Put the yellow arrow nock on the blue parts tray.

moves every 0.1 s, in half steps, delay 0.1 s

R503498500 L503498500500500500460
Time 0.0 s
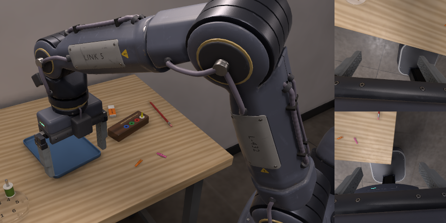C534 R544595458500600500571500571110e621529444 L466618374500600500571500571110e527532333

L505500509502500501460
L510502526503500502460
R503500500 L516506548503500502500
L521510567503500505460
L525512581503500505460
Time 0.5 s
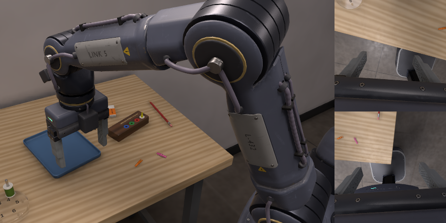C534 R544595458500600500571500571110e621529444 L468619381499600502571500571083e527532334

L529512592506500505460
L530514598506500505469
L530516595505500504500
L530516595505500504500
L530516595505500507500
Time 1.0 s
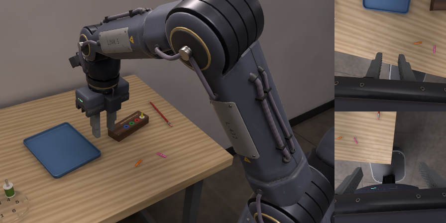C534 R544595458500600500571500571110e621529444 L475623407494600506571500571030e522534344

L530518595505500507500
L530520598506500505500
L530520595506500505500
L528520591506500505500
L528522594506500505500
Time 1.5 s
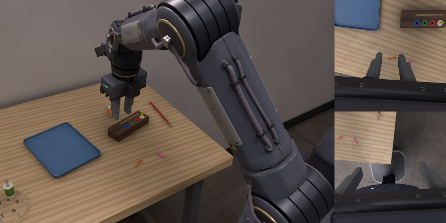C534 R544595458500600500571500571110e621529444 L482629433489599510570500571030e518538360

L528524594505500504500
L530528595506502505500
L528530591506500505500
L527534585506500505500
L523536574505500507500
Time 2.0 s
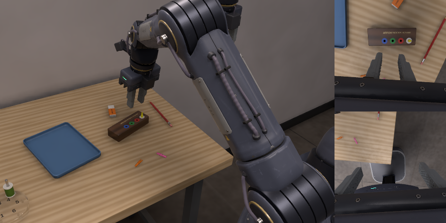C534 R544595458500600500571500571110e621529444 L489637459486598515570500571030e519546380

L517536559505500507500
L513536546505500504500
L509532527505500504500
L506524512
L503514502
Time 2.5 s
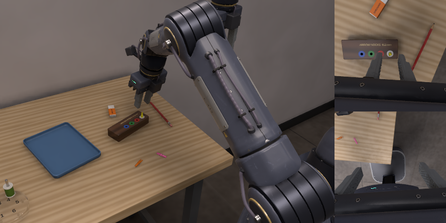C534 R544595458500600500571500571110e621529444 L493647472481597518570500571030e521554393

hold
hold
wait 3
L501496498
hold
hold
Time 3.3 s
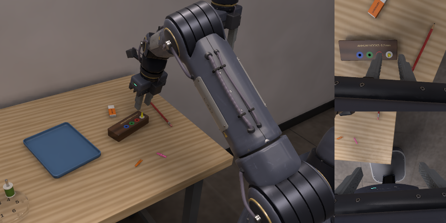C534 R544595458500600500571500571110e621529444 L493648472481597518570500571030e521555394

L500500497
L500514497
L501530496
L501536496501502498500
L500530497
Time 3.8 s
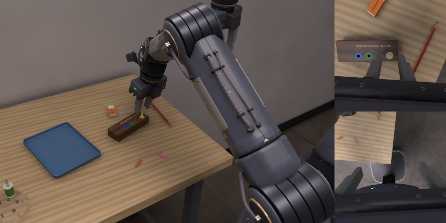C534 R544595458500600500571500571110e621529444 L493652472481597518571500571030e521556395

L501522498
L501516498
hold
hold
hold
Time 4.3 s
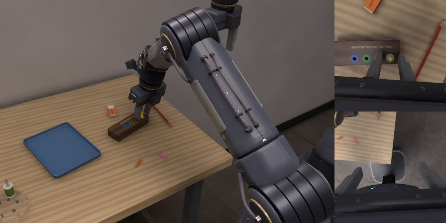C534 R544595458500600500571500571110e621529444 L493657472482597519571499570030e520558396

L501498498500500500470
hold
hold
hold
hold
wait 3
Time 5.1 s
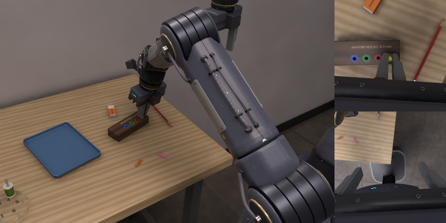C534 R544595458500600500571500571110e621529444 L493657472482597519571499570006e520558396

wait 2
L501490498
L501480498
L501470498
L495462496
L478458485
L458460472
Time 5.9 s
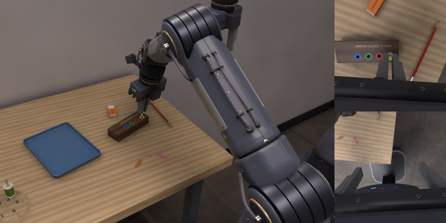C534 R544595458500600500571500571110e621529444 L492651471482597519571499570006e520556394

L435464456e467492458
L418472446e457498454
L409484441
L405490440
L409498441
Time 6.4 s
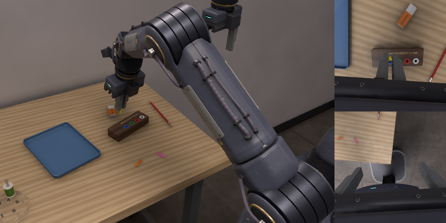C534 R544595458500600500571500571110e621529444 L474643460482597519571499570006e512554383

L406504439
L407512440
L412518443
L420522447
L433528455
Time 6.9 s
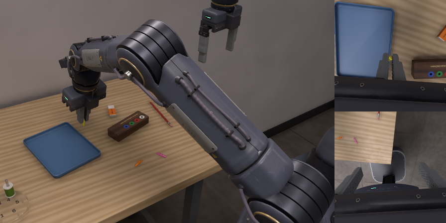C534 R544595458500600500571500571110e621529444 L449646444482597519571499570006e502559374

L450534466
L465534477
L480530487
L492522494
L500512497
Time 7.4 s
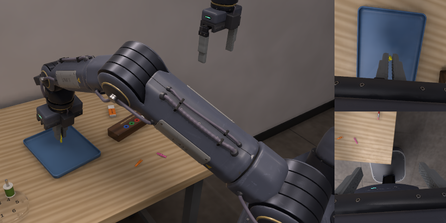C534 R544595458500600500571500571110e621529444 L436655435482597519571499570006e495567371

hold
L503498500
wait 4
L504498501
hold
hold
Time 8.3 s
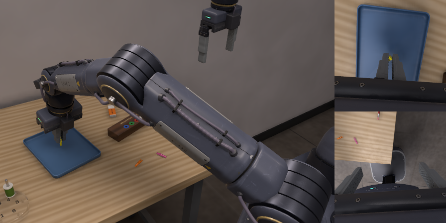C534 R544595458500600500571500571110e621529444 L436656435482597519571499570006e495568371

hold
L501500498
L501504498
L501508498
L503508500
L503508500
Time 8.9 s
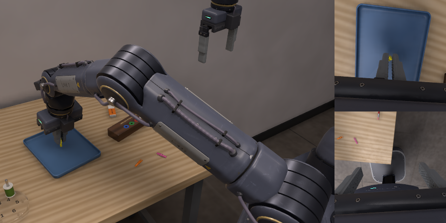C534 R544595458500600500571500571110e621529444 L436658435482597519571499570006e495568372

L503506500
L501504498
L501502498
L503502500
L503502500
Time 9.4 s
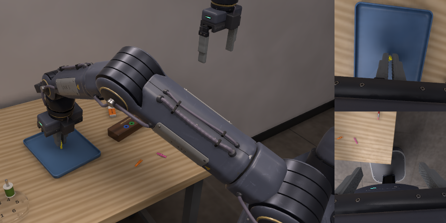C534 R544595458500600500571500571110e621529444 L436660435482597519571499570006e494569372

L503498500
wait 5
L501498498500500500524
hold
hold
L503498500
hold
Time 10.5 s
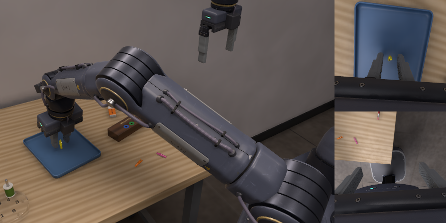C534 R544595458500600500571500571110e621529444 L436660435482597519571499570031e494569372

hold
hold
L503486500
L504470498
L509448495
L516432490
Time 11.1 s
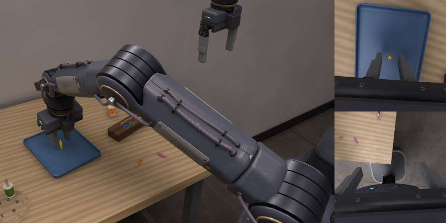C534 R544595458500600500571500571110e621529444 L436657435482597519571499570030e495568371

L525426481
L533424475
L535436474
L533454478
L521478486
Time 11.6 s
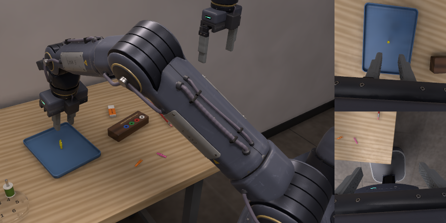C534 R544595458500600500571500571110e621529444 L443638430482597519571499570030e502554364

L509490495
hold
hold
hold
L501498498
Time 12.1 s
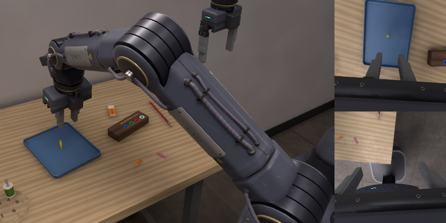C534 R544595458500600500571500571110e621529444 L445636429482597519571499570030e504551362

hold
hold
hold
hold
hold
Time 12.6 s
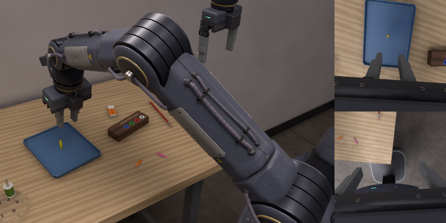C534 R544595458500600500571500571110e621529444 L445636429482597519571499570030e504551362

done
